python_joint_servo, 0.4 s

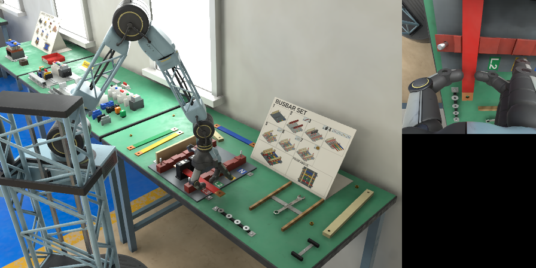R joints 77 29 4 128 0 21 -38, 210 -482 48, 4 -2 -100, 81 -58 4, 22, tips 0 -23 159, 30 106 172, 0 21 161, -30 102 174. Torso joints 480. Base. Camera -1123 -823 1066, 84 23 -49, 24 -97 -4
arm.servo_j([1.342, 0.512, 0.065, 2.240, -0.001, 0.365, -0.665])
arm.gripper.move(0.022)
arm.move_thumb(0.000, -0.023, 0.159)
arm.move_index(0.030, 0.106, 0.172)
arm.move_middle(0.000, 0.021, 0.161)
arm.move_ring(-0.030, 0.102, 0.174)
torso.move(0.480)
base.move(0.000, 0.000, 0.000)

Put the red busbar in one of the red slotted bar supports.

arm.servo_j([1.346, 0.513, 0.069, 2.239, 0.002, 0.367, -0.668])
arm.gripper.move(0.018)
arm.move_thumb(0.000, -0.024, 0.159)
arm.move_index(0.030, 0.107, 0.172)
arm.move_middle(0.000, 0.021, 0.162)
arm.move_ring(-0.030, 0.103, 0.175)
